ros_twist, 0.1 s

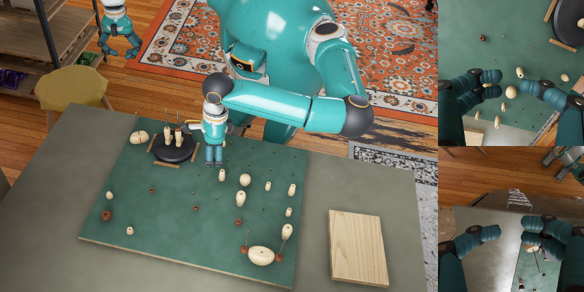R 422 -268 192, 0 0 -100, -64 76 0, 24, tips 0 -21 130, 12 20 130, -12 20 131. L 496 186 153, 2 -2 -100, -67 -74 0, 20, tips 0 19 129, 12 -18 131, -12 -18 131. Base. Camera 1025 646 990, -51 -42 -75, -68 73 5

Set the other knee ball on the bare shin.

right_twist: {linear: {x: 0.000, y: 0.000, z: 0.000}, angular: {x: 0.00, y: 0.00, z: 0.00}}
right_gripper: {position: 0.024}
right_thumb: {thumb_x: 0.000, thumb_y: 0.000, thumb_z: 0.000}
right_index: {index_x: 0.000, index_y: 0.000, index_z: 0.000}
right_middle: {middle_x: 0.000, middle_y: 0.000, middle_z: 0.000}
left_twist: {linear: {x: 0.039, y: 0.189, z: -0.091}, angular: {x: 0.03, y: 0.01, z: 0.70}}
left_gripper: {position: 0.020}
left_thumb: {thumb_x: 0.000, thumb_y: 0.000, thumb_z: 0.000}
left_index: {index_x: 0.000, index_y: 0.000, index_z: 0.000}
left_middle: {middle_x: 0.000, middle_y: 0.000, middle_z: 0.000}
cmd_vel: {linear: {x: 0.000, y: 0.000}, angular: {z: 0.00}}
